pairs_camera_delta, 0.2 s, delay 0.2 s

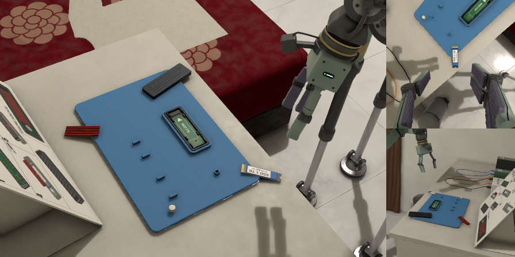R 179 -21 952, -32 72 61, 18 -59 79, 75. Camera 1628, 3 -65 -76

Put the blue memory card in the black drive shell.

position x=-27 y=+30 z=+54 rotation rx=-6.1 ry=-3.8 rz=-1.1 grip=-43
